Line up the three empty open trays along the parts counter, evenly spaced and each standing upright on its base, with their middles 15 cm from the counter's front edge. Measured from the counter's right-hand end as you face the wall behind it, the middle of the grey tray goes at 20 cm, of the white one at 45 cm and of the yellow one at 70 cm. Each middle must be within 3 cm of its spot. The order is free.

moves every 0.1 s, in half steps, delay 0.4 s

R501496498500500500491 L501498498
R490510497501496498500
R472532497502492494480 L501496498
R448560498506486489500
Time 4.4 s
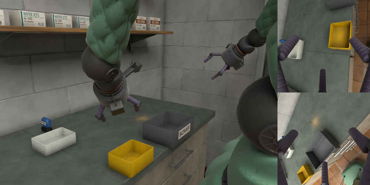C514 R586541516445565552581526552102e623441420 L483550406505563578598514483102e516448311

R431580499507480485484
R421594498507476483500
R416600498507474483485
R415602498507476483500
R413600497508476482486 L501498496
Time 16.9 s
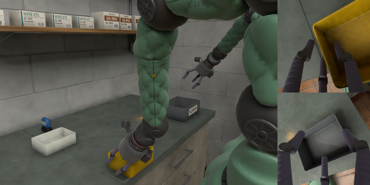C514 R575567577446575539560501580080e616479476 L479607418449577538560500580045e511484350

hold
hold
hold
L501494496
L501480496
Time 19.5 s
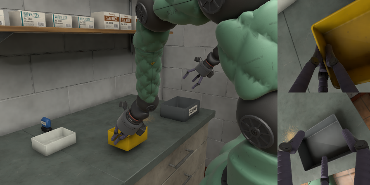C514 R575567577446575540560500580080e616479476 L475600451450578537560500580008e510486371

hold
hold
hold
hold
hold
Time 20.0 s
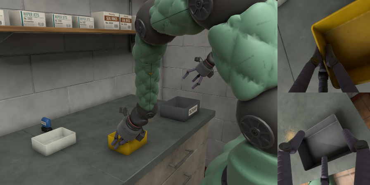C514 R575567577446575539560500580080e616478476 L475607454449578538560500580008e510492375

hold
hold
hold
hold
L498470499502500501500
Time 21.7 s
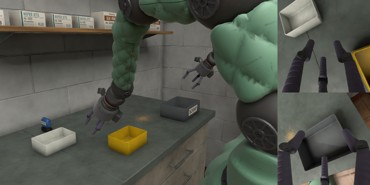C514 R575567577446575539560500580080e616479476 L446587454447575540560500580045e499482367

L365508488505500504500
L371514488
L380518489503498505500
L402522491503498505500
L428520494
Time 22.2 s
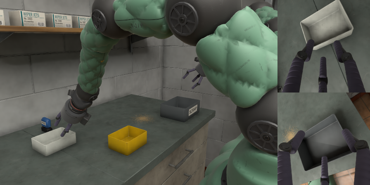C514 R575567577446575539560500580080e616479476 L417588452445573541560500580045e486490366

L459512495
hold
hold
hold
hold
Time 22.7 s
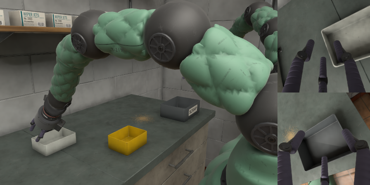C514 R575567577446575539560500580080e616479476 L398593450443571542559500581045e477498367

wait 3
L503496497
hold
hold
L498516499
L494538500500502500500
L491556503
L488560505
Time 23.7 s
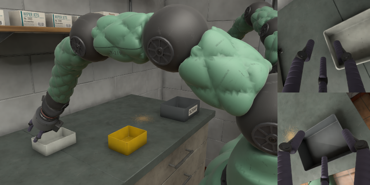C514 R575567577446575539560501580080e616479476 L396593450443571542559500581045e476500367

L488552505
L493542502
L496526499
L499510497
hold
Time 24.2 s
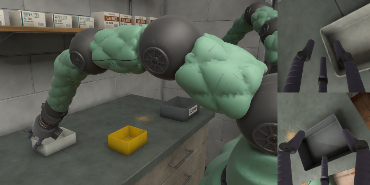C514 R575567577446575539560500580080e616479476 L394602452444571542560500580045e475507369

L501496496502500501460
L503498497502500501460
L503498497500500500460
hold
L501496496
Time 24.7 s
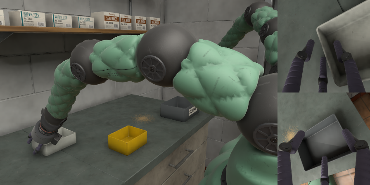C514 R575567577446575539560501580080e616479476 L393607452443571542560500580046e474513371

L504496495500500500462
hold
L501496496
L501494496
L501478496
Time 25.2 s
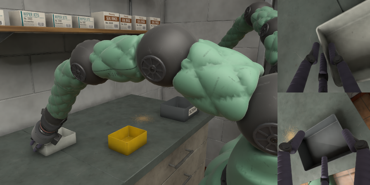C514 R575567577446575539560501580080e616479476 L393607452443571542560500580012e474513371

L501456496
L501430496
L503418497
L503420497
L503430497
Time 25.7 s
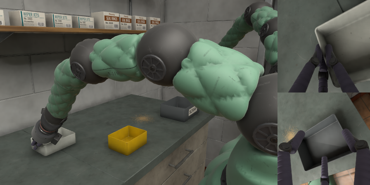C514 R575567577446575539560501580080e616479476 L393605452443571542560500580008e474511371

L504454495
hold
hold
L501496496
hold
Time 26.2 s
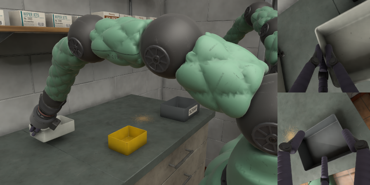C514 R575567577446575539560501580080e616479476 L393590452443571542560500580008e475499369

hold
L527492507
L553488519
L588484535
L610486542
L625490549
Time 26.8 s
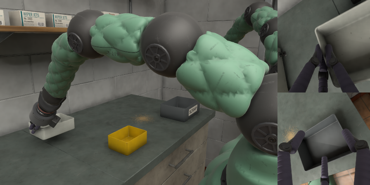C514 R575567577446575539560501580080e616479476 L394589452443571542560500580008e475498368

L629494550
L629496550
L629496550
L631496551
L631496551
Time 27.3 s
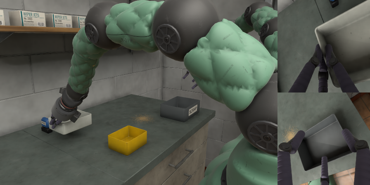C514 R575567577446575539560501580080e616479476 L416587462443571542560500580008e486493373

L628496552503500499500
L628496552
L628498552
L629498550
L629498550
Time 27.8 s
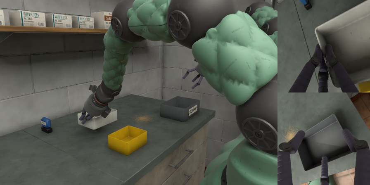C514 R575567577446575539560501580080e616479476 L441587473443571542560500580008e496490379

L628496552
L628496552
L628496552
L629496550
L629498550
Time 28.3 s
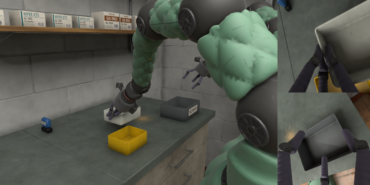C514 R575567577446575539560500580080e616478476 L471587486443571542560500580008e514490391

L625508549
L617526546
L590556535
L556580520
L525584506
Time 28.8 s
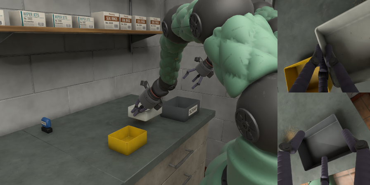C514 R575567577446575539560500580080e616478476 L496587497443570542560500580008e527492398

L509572499
L501550496
L501530498
L501516498
L501504498500500500537
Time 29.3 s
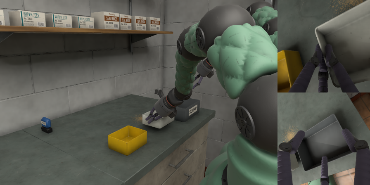C514 R575567577446575539560501580080e615478476 L511601503443571542559500580008e538504406

hold
L499498496
hold
hold
hold
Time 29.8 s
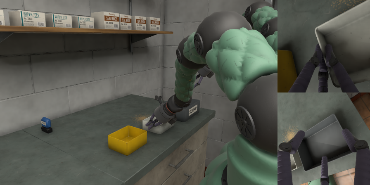C514 R575567577446575539560501580080e616478476 L511607503443571542560500580012e539510408

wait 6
L502472494
L505446491
L508414488
L512398481500500500512
L512388470
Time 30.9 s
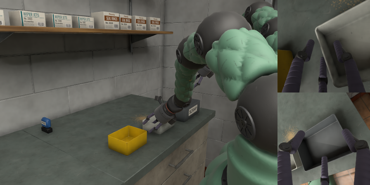C514 R575567577446575539560501580080e616478476 L511607503443571542560500580045e538510408

L510388457500500500527
L508398444
L505410439500498500523
L504430442
L502448454
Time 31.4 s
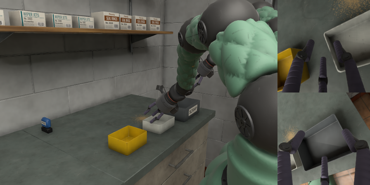C514 R575567577446575539560501580080e616478476 L512591501443570543560499580046e539497403

L501470471
hold
hold
L499496496
hold
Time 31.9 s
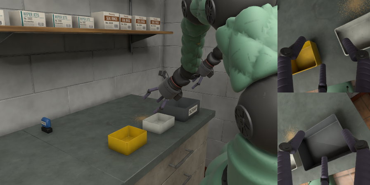C514 R575567577446575539560501580080e616478476 L514573489443570543560499580080e538478392

hold
hold
hold
hold
hold
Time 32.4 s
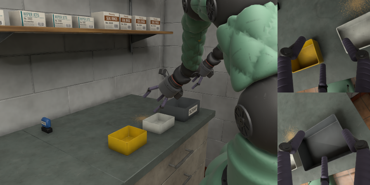C514 R575567577446575539560501580080e615478476 L514572489443570543559499580080e538478392

hold
hold
hold
hold
hold
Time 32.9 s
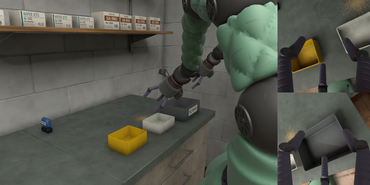C514 R575567577446575539560501580080e615478476 L514572489443570542559499580080e538478392

done
